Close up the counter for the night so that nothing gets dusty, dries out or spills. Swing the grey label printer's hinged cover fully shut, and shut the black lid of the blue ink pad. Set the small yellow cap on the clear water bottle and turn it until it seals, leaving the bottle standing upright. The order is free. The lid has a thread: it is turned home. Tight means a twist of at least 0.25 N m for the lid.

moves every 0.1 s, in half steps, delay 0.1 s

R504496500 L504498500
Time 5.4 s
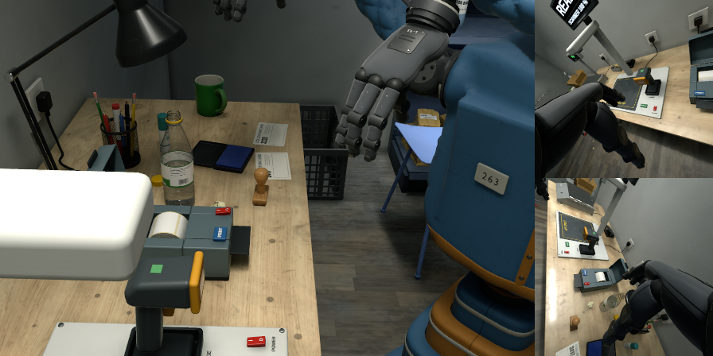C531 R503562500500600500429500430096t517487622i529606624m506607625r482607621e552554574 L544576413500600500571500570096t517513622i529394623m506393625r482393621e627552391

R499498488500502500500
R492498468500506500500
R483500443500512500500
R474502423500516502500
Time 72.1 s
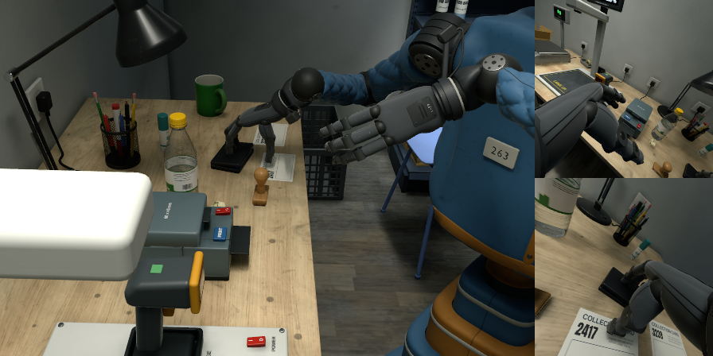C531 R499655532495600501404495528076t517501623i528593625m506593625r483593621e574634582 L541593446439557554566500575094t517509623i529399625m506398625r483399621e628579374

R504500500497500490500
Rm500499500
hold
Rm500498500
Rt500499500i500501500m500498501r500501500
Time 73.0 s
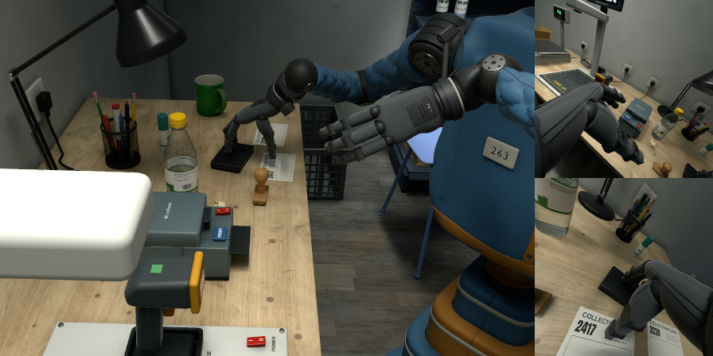C531 R500652532500600500404500528093t517492623i529602624m506601625r483601621e571633581 L541593446439557554566500575094t517509623i529399625m506398625r483399621e628579374

R502418500498500492500r500505499e443446511
R500408502497500488500e435418519
R500402502495500484500e437404521
R500402500495500484500e443402515
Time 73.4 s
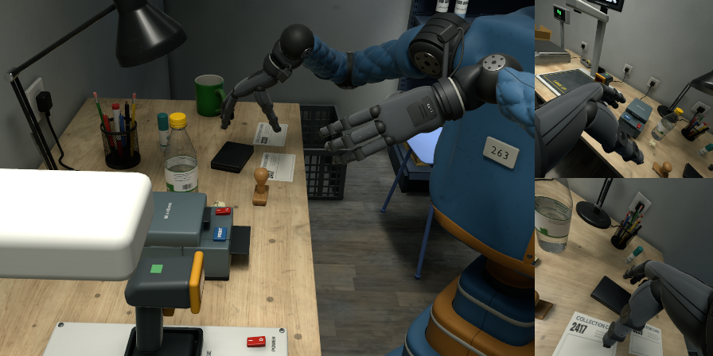C531 R500632532509600497405510528096t517486621i529607623m506609624r482608620e558618585 L541593446439557554566500575094t517509623i529399625m506398625r483399621e628579374

R502418500497500488500e458422506
R502438500499500490500e472440505
R502464500498500494500
hold
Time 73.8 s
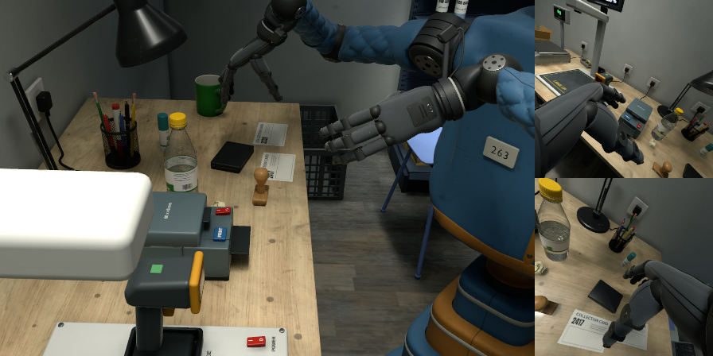C531 R500619532516599495405517528096t517486621i529607623m506609624r482608620e552606586 L541593446439557554566500575094t517509623i529399625m506398625r483399621e629579374

hold
hold
hold
hold
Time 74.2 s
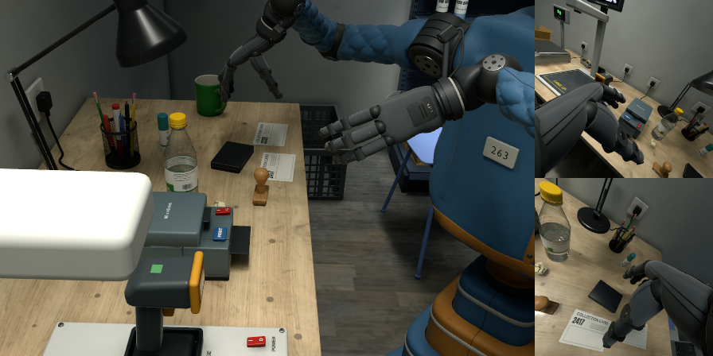C531 R500618532517598495406518528096t517486621i529607623m506609624r482608620e551605586 L541593446439557554566500575094t517509623i529399625m506398625r483399621e629579374

hold
hold
R504496500
hold
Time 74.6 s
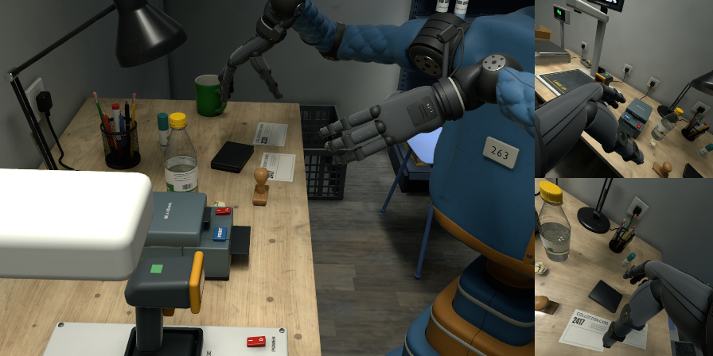C531 R500618532517598495406517528096t517486621i529607623m506609624r482608620e551605586 L541593446439557554566500575094t517509623i529399625m506398625r483399621e629579374

done
